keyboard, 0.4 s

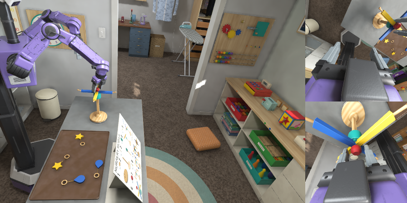R -318 718 1156, -27 94 19, -56 1 -83, 50. L -486 540 1308, 0 100 0, 47 0 -88, 94. Base. Camera 992, 7 56 83, 99 -12 0

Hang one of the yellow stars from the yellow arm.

R> d5 r37 s11 i1 q5 l1
